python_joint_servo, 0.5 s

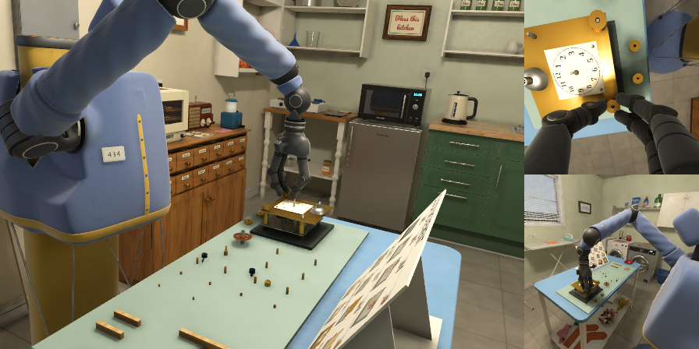R joints 128 -4 -105 105 -63 33 27, 552 260 104, 0 -1 -100, -100 10 0, 12, tips 0 -19 176, 15 16 178, -15 16 177. Torso joints 454. Base. Camera 1141 -782 472, -53 81 -26, 82 57 8
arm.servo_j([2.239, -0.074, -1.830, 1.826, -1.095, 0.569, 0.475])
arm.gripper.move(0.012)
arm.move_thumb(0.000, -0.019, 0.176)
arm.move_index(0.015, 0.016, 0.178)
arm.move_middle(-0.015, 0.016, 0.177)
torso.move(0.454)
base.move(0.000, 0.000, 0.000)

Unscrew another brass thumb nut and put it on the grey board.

arm.servo_j([2.339, -0.102, -1.936, 1.844, -0.923, 0.621, -0.473])
arm.gripper.move(0.000)
arm.move_thumb(0.000, -0.011, 0.174)
arm.move_index(0.015, 0.012, 0.177)
arm.move_middle(-0.015, 0.011, 0.176)
